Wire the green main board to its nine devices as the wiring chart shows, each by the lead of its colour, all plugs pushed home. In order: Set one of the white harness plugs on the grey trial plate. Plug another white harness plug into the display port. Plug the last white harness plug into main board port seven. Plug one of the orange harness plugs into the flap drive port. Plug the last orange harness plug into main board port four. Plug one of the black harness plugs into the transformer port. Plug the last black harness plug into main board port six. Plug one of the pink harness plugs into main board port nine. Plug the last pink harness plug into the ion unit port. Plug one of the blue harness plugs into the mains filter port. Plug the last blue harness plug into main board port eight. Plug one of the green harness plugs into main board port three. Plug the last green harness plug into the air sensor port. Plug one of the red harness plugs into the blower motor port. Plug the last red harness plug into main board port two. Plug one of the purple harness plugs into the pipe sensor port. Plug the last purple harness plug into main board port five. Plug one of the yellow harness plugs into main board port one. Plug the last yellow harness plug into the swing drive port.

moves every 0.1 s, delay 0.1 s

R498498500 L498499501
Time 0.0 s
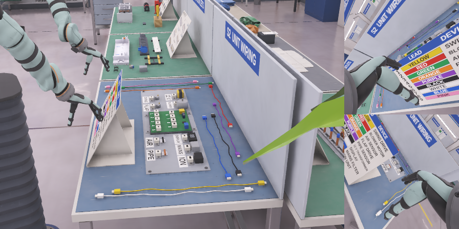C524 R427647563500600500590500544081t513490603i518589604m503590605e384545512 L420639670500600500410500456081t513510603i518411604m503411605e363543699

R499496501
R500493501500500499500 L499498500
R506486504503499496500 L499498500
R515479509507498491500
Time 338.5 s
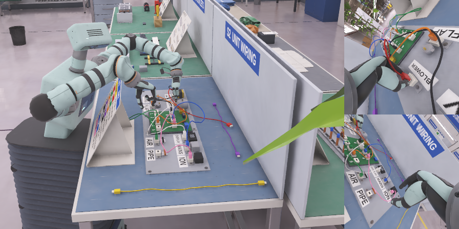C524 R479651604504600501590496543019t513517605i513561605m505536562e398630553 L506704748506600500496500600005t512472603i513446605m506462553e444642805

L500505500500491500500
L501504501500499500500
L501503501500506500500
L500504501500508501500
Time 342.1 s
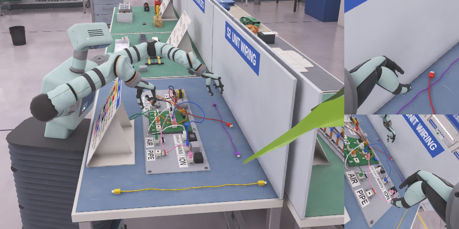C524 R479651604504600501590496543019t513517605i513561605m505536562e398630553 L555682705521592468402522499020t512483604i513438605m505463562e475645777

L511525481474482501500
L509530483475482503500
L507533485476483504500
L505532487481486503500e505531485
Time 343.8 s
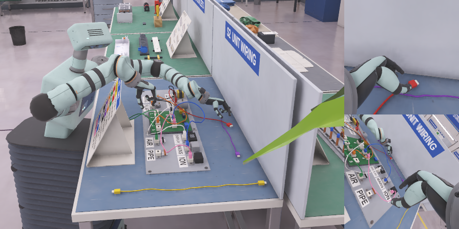C524 R479651604504600501590496543019t513517605i513561605m505536562e398629553 L564703691538564433413500450020t512483604i513438605m505463562e480668767

L499498501
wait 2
L501505496501496500500
L503511490501493500500
L505514489
L505514490
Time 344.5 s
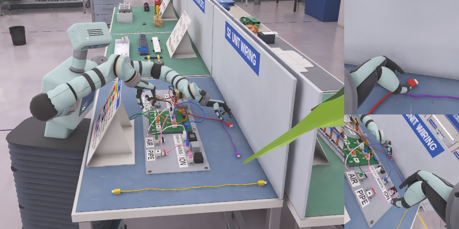C524 R479651604504600501590496543019t513517605i513561605m505536562e398629553 L565706689542565436416500446020t512483604i513438605m505463562e481670763

L504511493500499499500
L503507496
L500503498
hold
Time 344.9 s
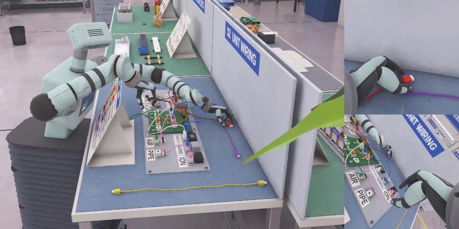C524 R479651604504600501590496543019t513517605i513561605m505536562e398629553 L567711686543565437417501444020t512483604i513438605m505463562e482674758

hold
hold
Lt499496500i499505500
hold
Li499505500
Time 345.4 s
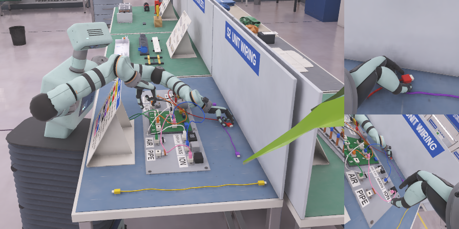C524 R479651604504600501590496543019t513517605i513561605m505536562e398629553 L567712686543564437417501444019t513482604i513439605m505463562e482674757

Lt499496500i500506499
Li500507499
L499500500t499496500
Li500505500
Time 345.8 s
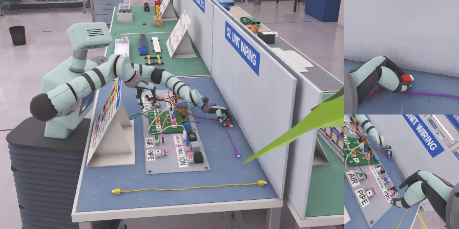C524 R479651604504600501590496543019t513517605i513561605m505536562e398629553 L567712686543564437417501444012t513478604i513444605m505463562e482674757

Lt499496500i500504500
Lt499498500i500499500
Lt500495499i501504499
Lt500490497i502509497m500500497
Lt500486496i502513496
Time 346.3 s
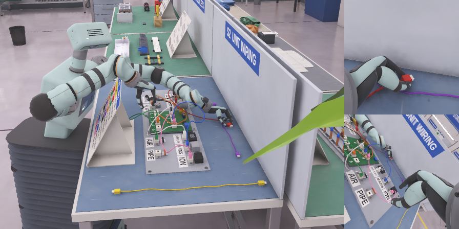C524 R479651604504600501590496543019t513517605i513561605m505536562e398629553 L567712685543564437417501444010t514477605i513447605m505463562e482674757

hold
Lt500486496m500500497
Li502512496
Lm500500497
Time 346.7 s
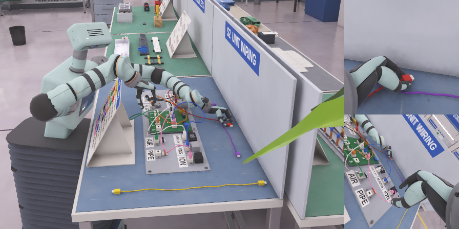C524 R479651604504600501590496543019t513517605i513561605m505536562e398629553 L567712685543564437417501444008t514476604i513449605m505463559e482674757

Lm500500497
L499492502501501500500
L498478502502503500500e503485504
L493462504504508499500t500491498i501508498m500500498e502474512
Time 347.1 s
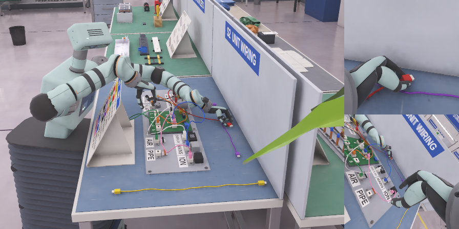C524 R479651604504600501590496543019t513517605i513561605m505536562e398629553 L567711686543565437417501445007t514476604i514448605m505463555e482674758

L487451508509515498500t500492498i500507498e498466521
L479448510513520497500t500491498i500508498m500499498e494461526
L473454510515523497500t500490497i501510496e491462526
L467459510516524497500t501489497i502512496e488463525
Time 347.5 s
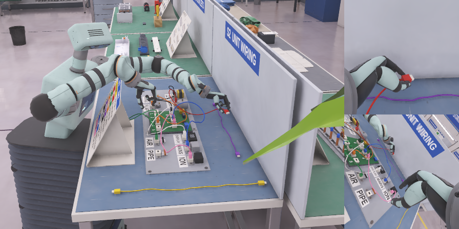C524 R479651604504600501590496543019t513517605i513561605m505536562e398630553 L562693688532572438408510463008t513476604i513448605m505463554e481659767

L461463510517525497500t501487496i502513495
L455466510518525497500i502512496
L450469510518525496500
L448473510517526496500
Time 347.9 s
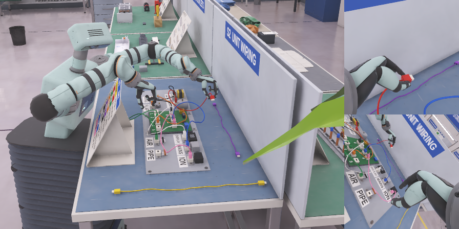C524 R479651604504600502590496543019t513517605i513561605m505536562e398630553 L545677693517585450402520501008t513475604i513448605m505462553e474644778

L448478510516526497500
L450484510515526497500
L453490509515527498500
L458497509514528498500
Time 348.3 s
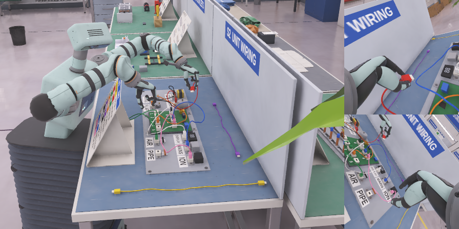C524 R479651604504600502590496543019t513517605i513561605m505536562e398630553 L523669698507594468412521542008t513475604i513448605m505462553e465636788

L462502508512528498500
L466508507511528498500
L469513507510529498500
L471521506509530499500
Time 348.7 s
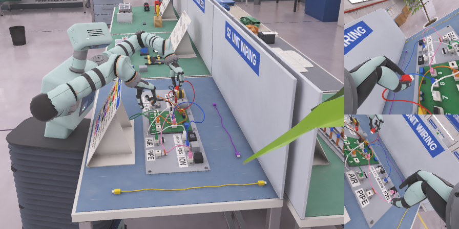C524 R479651604504600501590496543019t513517605i513561605m505536562e398630553 L506670702502599485438513577008t513475604i513448605m505462553e459635793

L473530506508530499500
L477540505507527500500e506514500
L481549504505522500500e507517498
L486548503503515500500
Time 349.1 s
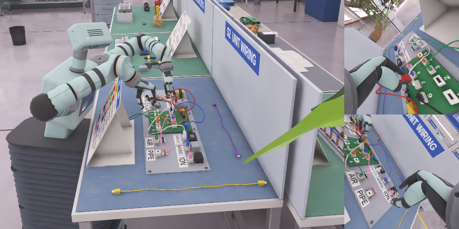C524 R479651604504600501590496543019t513517605i513561605m505536562e398630553 L496681704501600496472504596008t513475604i513448605m505462553e459640795

L491537501502508500500
L495522500
L497509500t502489497i502510497
L498502500500500500500t502494498i501506498
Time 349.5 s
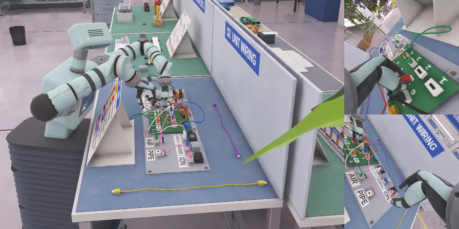C524 R479651604504600501590496543019t513517605i513561605m505536562e398630553 L491701705500600500491500600008t513475604i513448605m505462553e461646794

Lt502495499i501505499
Lt501495499i500505499m500500501
hold
hold
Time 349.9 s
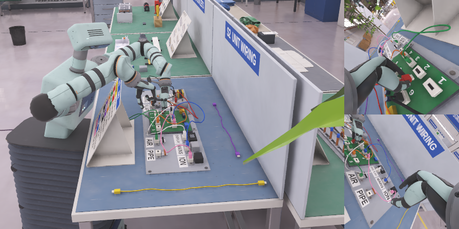C524 R479651604504600501590496543019t513517605i513561605m505536562e398630553 L491702705500600500491500600009t514476604i513447605m505462553e461647794

hold
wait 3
L498500500
L496501500
L494502500
